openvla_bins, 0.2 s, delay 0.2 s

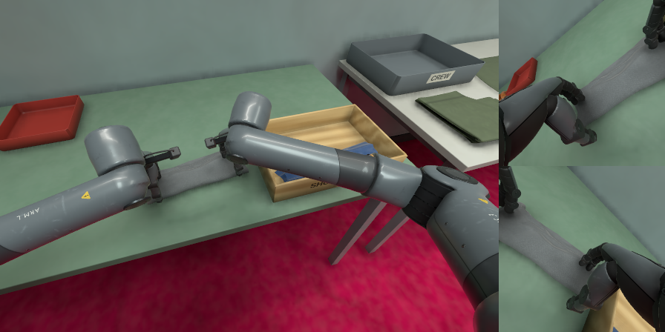R -46 -13 648, 5 74 67, -41 -60 69, 70, tips 17 4 124, 28 90 125, 6 90 124, -16 89 121. L -238 51 588, 6 74 67, 41 60 -69, 67, tips 17 -6 124, 27 -88 124, 6 -90 124, -16 -91 121. Base. Head 0 49. Camera 536, 0 -66 -75

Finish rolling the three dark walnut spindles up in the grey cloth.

124 119 135 116 132 125 186 128 128 128 128 128 128 128 129 128 128 128 128 126 119 134 118 131 125 186 128 128 128 128 128 128 128 128 128 128 128 128 128 128 128 128 128
